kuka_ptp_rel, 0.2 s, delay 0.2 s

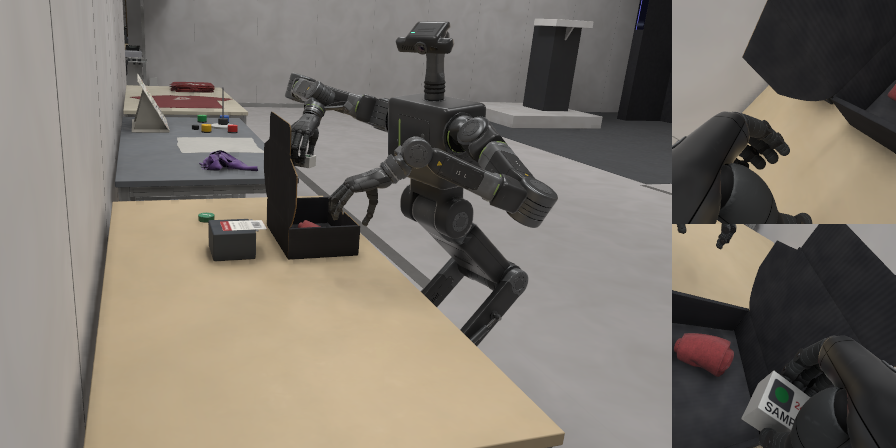R joints 113 55 -94 132 71 -57 50, 419 -95 208, 14 10 -98, 78 60 17, 40, tips 15 17 124, 20 72 125, 3 72 125, -13 71 121, -28 69 109. L joints 46 67 -27 114 75 -62 6, 499 288 153, 18 -10 -98, -85 49 -21, 60, tips 15 -9 124, 21 -85 126, 4 -84 125, -12 -85 121, -27 -86 110. Torso joints 234. Base. Camera 1296 1472 594, -51 -80 -31, -85 52 5

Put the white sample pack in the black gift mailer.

R: PTP_REL {A1 -4.25, A2 -4.44, A3 -2.82, A4 -2.12, A5 -8.67, A6 -0.52, A7 6.35}
R: GRIP(24.9)
L: PTP_REL {A1 0.12, A2 0.01, A3 0.04, A4 0.08, A5 0.02, A6 -0.12, A7 0.08}
L: GRIP(60.0)
